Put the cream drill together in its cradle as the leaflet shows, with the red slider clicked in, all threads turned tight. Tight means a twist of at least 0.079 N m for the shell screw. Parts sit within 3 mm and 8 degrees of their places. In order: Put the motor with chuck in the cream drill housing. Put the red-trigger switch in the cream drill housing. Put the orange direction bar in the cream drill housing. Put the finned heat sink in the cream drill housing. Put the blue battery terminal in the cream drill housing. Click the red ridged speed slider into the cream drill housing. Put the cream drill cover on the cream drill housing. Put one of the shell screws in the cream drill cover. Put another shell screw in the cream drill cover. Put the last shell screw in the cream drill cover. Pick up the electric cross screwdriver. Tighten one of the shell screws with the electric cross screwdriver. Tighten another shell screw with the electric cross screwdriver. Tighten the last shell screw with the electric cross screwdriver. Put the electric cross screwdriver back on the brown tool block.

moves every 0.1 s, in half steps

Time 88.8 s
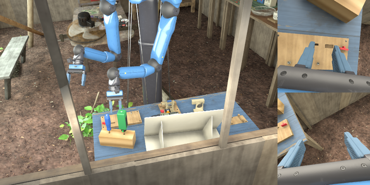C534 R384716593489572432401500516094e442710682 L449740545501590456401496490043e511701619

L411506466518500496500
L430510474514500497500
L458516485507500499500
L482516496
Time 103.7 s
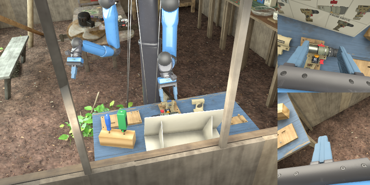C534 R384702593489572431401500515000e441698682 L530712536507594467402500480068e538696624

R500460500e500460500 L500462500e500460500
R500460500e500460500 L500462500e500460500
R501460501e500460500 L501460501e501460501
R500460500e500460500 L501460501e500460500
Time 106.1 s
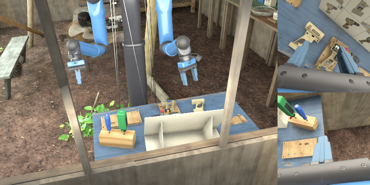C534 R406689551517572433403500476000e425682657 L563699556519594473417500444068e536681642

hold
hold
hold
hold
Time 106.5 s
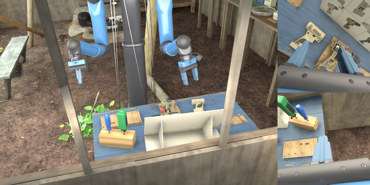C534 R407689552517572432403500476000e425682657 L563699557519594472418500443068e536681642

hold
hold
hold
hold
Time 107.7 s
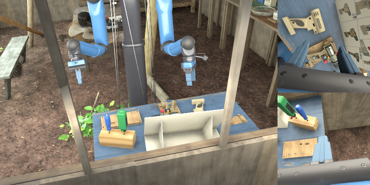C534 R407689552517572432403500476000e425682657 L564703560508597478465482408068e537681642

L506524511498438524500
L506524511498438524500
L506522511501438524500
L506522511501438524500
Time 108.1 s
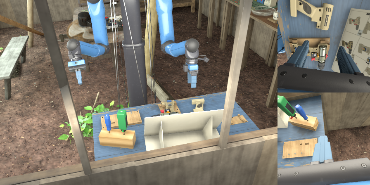C534 R406689551517572432403500476000e425682657 L566708563500598480515480403068e538681643

L506522511501436524500
L507522510503436523500
L507522510503438523500
L504520510503438523500
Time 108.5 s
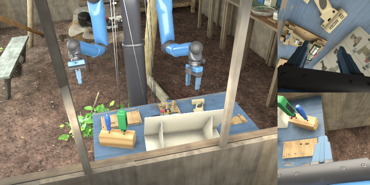C534 R407689551517572432403500476000e425682657 L567713565493598480561488422068e538681645

L504520510503436523500
L506520509504436524500
L504518507504438524500
L504518507504438524500
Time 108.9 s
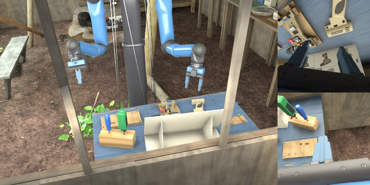C534 R406689551517572432403500476000e425682657 L568717567486596477591504459068e538681648

L506518509505438526500
L507518507505438526500
L506516506505440526500
L504516504505438526500
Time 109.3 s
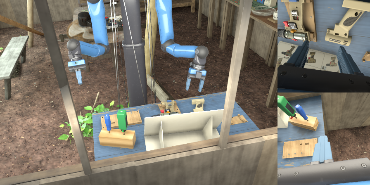C534 R407689551517572432403500476000e425682657 L569722568479594472597523506068e538682650

L506516506505438526500
L506516506507440527500
L506516506507440527500
L506514503507440527500
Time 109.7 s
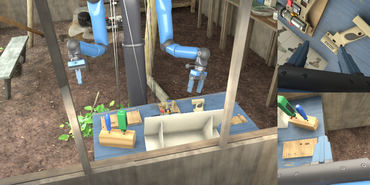C534 R406689551517572432403500476000e425682657 L570725569475591466577540549068e537682653

L507512502505440528500
L508512503505440531500
L507514504505440531500
L508514503507442530500
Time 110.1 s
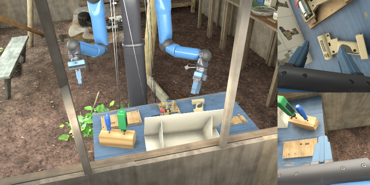C534 R407689551517572432403500476000e425682657 L572728570472586457536550578068e535682655

L508512503507442533500
L508512503507442533500
L510512502507442533500
L510512502505442534500
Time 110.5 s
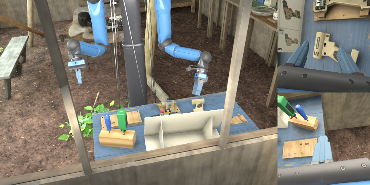C534 R406689551517572432403500476000e425682657 L574731570472582451493550587068e534682657

L511512503504444535500
L511512503504444535500
L513514502504444535500
L513514502502444537500
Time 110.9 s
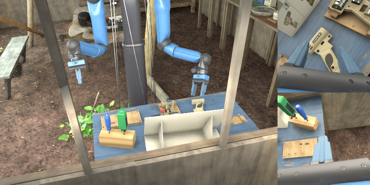C534 R406689551517572432403500476000e425682657 L577734571474576440440536571068e532682659

L514514503502444537500
L514516506504446538500
L514520506502448537500
L513522504501454533500
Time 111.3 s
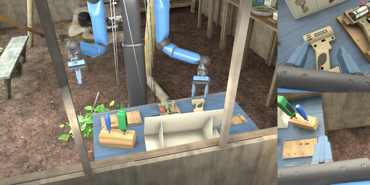C534 R406689551517572432403500476000e425682657 L580738572480571432409512540068e530682660

L511522503500466523500
L507520502500480514500
L501512501498492507500
L501504501
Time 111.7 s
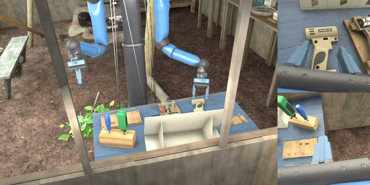C534 R406689551517572432403500476000e425682657 L581742572483568429403500523068e529682661

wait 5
L500498500
hold
hold
hold
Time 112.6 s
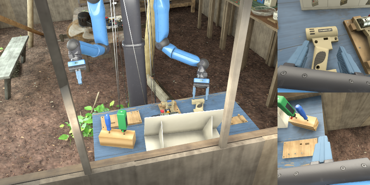C534 R406689551517572432403500476000e425682657 L581742572483568429403500523068e529682661

L501514499
L500530497
L499542496
L497548497503500500500
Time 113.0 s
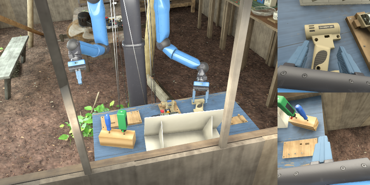C534 R406689552517572432403500476000e425682657 L581749572483568429403500523068e531682660

L499546499
L500540500
L500528500
L500514500
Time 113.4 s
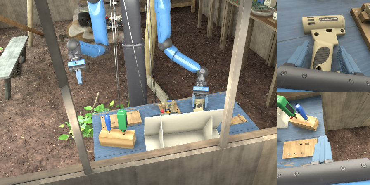C534 R407689551517572432403500476000e425682657 L581757571483569429403500523068e534682657

L500504500
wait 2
L500500500500500500460
L500500500500500500460
L500500500500500500460
hold
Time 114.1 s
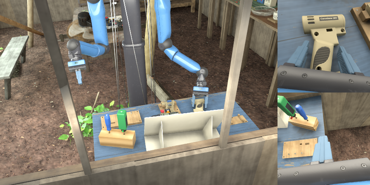C534 R407689551517572432403500476000e425682657 L581757571483569429403500523062e534682657

hold
L500498500500500500460
L500498500500500500490
L501498501500500500490
L501500501500500500490
hold
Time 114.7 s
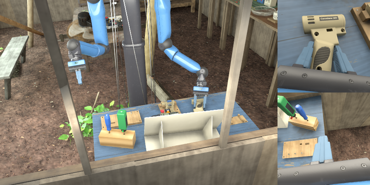C534 R407689551517572432403500476000e425682657 L581757571483569429403500523048e534682657

hold
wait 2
L499486499
L497470497499498499500
L493450482499498496500
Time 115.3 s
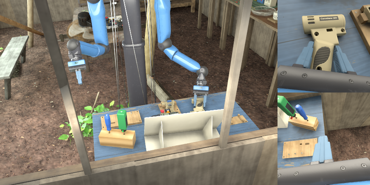C534 R407689551517572432403500476000e425682657 L581755571483569429403500523048e533682658

L488434464500496492500
L477426453500492492500
L462426450500488494500
L444434457500484497500
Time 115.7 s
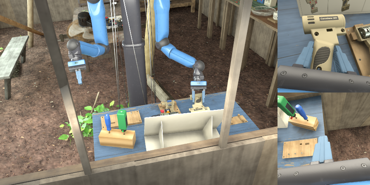C534 R406689551517572432403500476000e425682657 L576739562492570429402506517048e529682662

L427444471500484500500
L414462489497486503500
L405478503497490506500
L399490514498496507500
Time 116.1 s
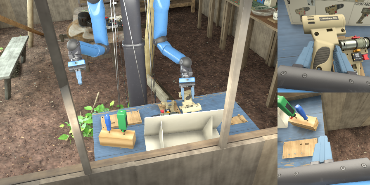C534 R406689551517572432403500476000e425682657 L558731558499570429400505506048e526681673

L401498521498500507500
L408508526496504507500
L418514524496508507500
L443520519499508504500
